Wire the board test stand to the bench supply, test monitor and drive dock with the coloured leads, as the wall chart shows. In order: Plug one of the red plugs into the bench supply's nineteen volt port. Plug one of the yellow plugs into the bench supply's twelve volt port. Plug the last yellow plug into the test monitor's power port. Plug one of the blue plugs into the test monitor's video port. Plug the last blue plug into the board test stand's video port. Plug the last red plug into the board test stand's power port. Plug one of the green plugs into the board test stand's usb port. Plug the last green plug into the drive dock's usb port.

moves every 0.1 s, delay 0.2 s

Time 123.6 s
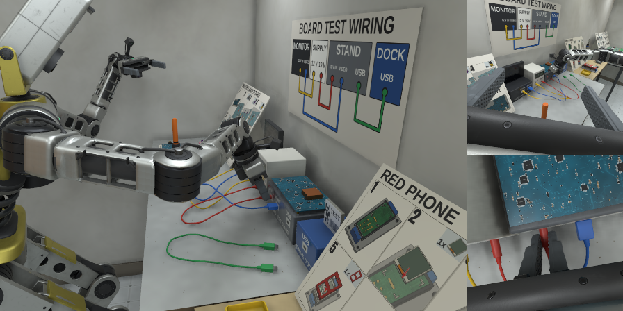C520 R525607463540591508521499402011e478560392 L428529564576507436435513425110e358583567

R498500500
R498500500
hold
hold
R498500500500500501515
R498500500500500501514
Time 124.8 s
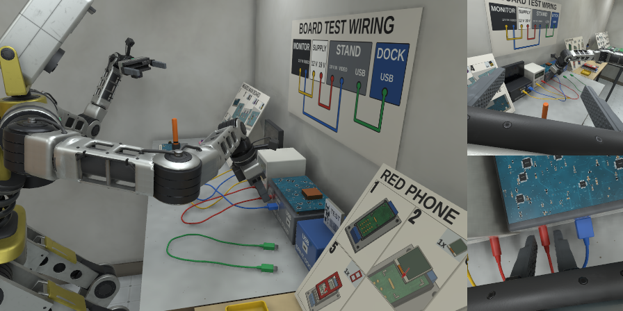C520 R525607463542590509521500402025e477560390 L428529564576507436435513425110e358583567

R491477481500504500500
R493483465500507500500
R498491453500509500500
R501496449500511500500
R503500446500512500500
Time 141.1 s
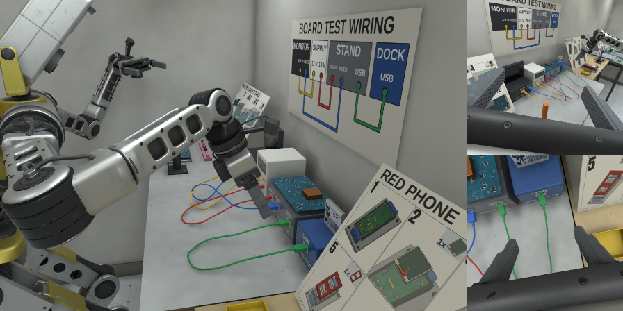C520 R516578398542590509520500402080e446549342 L428529564576507436435513425110e358583567

hold
hold
hold
hold
hold
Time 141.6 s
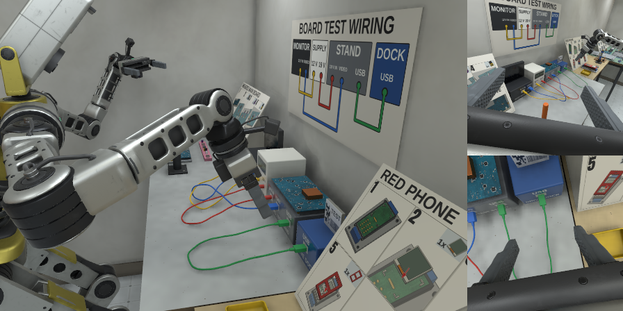C520 R516578398542590509520500402080e446549343 L428529564576507436435513425110e358583567

hold
hold
hold
hold
hold
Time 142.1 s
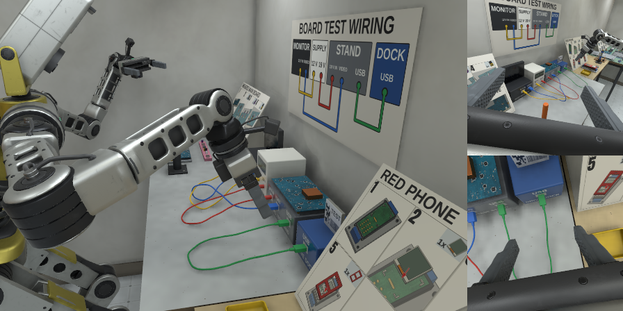C520 R516578398542590509520500402080e446549343 L428529564576507436435513425110e358583567

done
